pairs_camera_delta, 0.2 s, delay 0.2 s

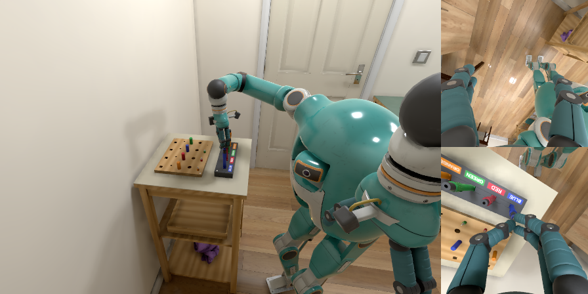R 11 -11 959, 10 86 50, 35 44 -83, 0, tips 0 -7 145, 12 7 147, -12 5 146. L 206 163 333, 1 83 56, -26 -54 80, 126, tips 0 75 145, 12 -74 147, -12 -74 147. Base. Camera 1525, -1 -83 -55

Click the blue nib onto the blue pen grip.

R: position x=+0 y=+4 z=+2 thumb thumb_x=+0 thumb_y=+5 thumb_z=-2 index index_x=+0 index_y=-5 index_z=-2 middle middle_x=+0 middle_y=-3 middle_z=-1 | L: position x=+0 y=+0 z=+0 | base forward=+0 left=+0 turn_left=+0.0
